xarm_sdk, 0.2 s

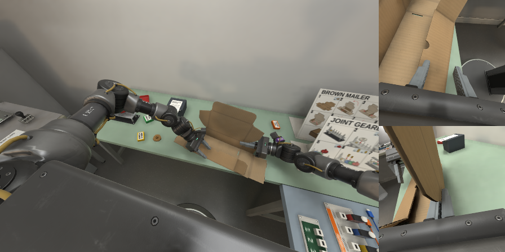R 554 -145 64, 16 95 -28, 98 -17 -2, 3. L 453 31 37, -11 -71 -69, -98 17 -3, 48. Base. Camera 117 24 662, 60 19 -78, 30 -95 0
right.set_servo_cartesian([554.5, -145.5, 64.4, -176.2, -74.0, 76.3])
right.set_gripper_position(20)
left.set_servo_cartesian([453.0, 30.8, 37.3, -177.5, -46.1, -101.9])
left.set_gripper_position(374)
base.move(0.0, 0.0, 0.0)

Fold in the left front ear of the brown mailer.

right.set_servo_cartesian([555.1, -144.5, 57.4, -173.3, -73.9, 73.9])
right.set_gripper_position(0)
left.set_servo_cartesian([449.8, 31.6, 37.4, -180.1, -45.0, -99.7])
left.set_gripper_position(384)
